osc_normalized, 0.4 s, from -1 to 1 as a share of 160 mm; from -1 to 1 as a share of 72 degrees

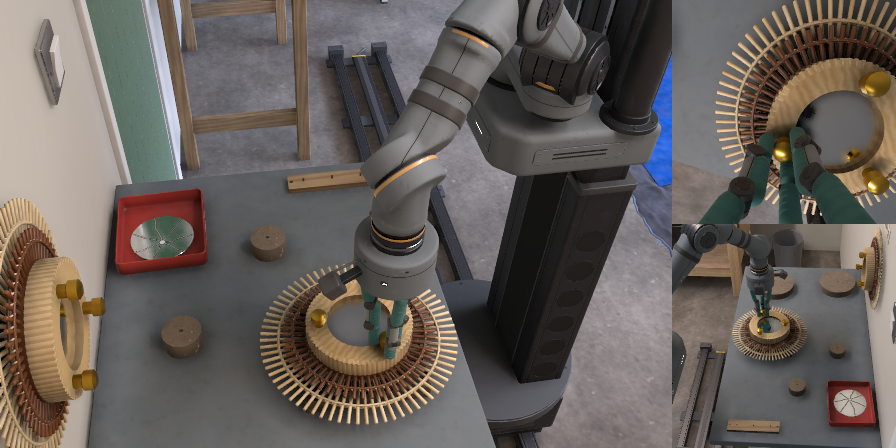R 379 437 98, 1 0 -100, 89 -46 1, 20. Camera 544 1011 886, -12 -71 -69, -99 16 0

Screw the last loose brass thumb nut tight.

[-0.001, -0.005, 0.000, 0.000, 0.000, -0.002, 0.46]
